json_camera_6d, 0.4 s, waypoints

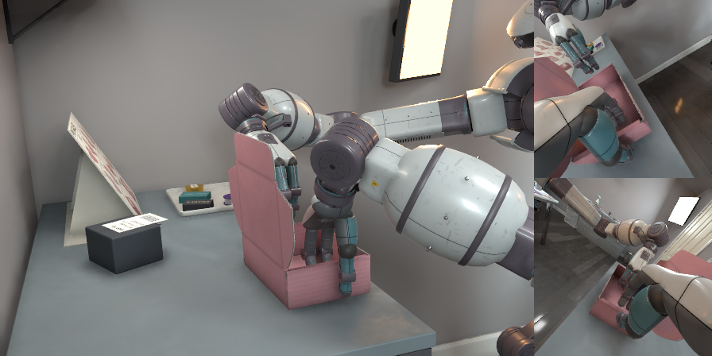R 33 64 1184, 11 99 4, 34 0 -94, 14, tips 22 44 150, 30 77 153, 6 79 153. L 115 172 994, 10 99 10, 36 5 -93, 50, tips 22 -23 153, 30 -94 154, 6 -93 155. Base. Camera 1283, -5 -97 -22
{"right": {"position": [0.033, 0.064, 1.184], "rotation": [0.935, -0.120, 0.333, 0.336, 0.002, -0.942], "gripper": 0.014, "thumb": [0.022, 0.044, 0.150], "index": [0.030, 0.077, 0.153], "middle": [0.006, 0.079, 0.153]}, "left": {"position": [0.115, 0.172, 0.994], "rotation": [0.928, -0.127, 0.349, 0.358, 0.055, -0.932], "gripper": 0.050, "thumb": [0.022, -0.023, 0.153], "index": [0.030, -0.094, 0.154], "middle": [0.006, -0.093, 0.155]}, "base": [0.000, 0.000, 0.000]}

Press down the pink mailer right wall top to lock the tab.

{"right": {"position": [0.029, 0.067, 1.188], "rotation": [0.935, -0.124, 0.332, 0.333, -0.013, -0.943], "gripper": 0.028, "thumb": [0.022, 0.034, 0.153], "index": [0.030, 0.083, 0.155], "middle": [0.006, 0.083, 0.154]}, "left": {"position": [0.114, 0.180, 0.995], "rotation": [0.929, -0.127, 0.348, 0.356, 0.040, -0.934], "gripper": 0.054, "thumb": [0.021, -0.023, 0.153], "index": [0.030, -0.101, 0.155], "middle": [0.006, -0.093, 0.155]}, "base": [0.000, 0.000, 0.000]}
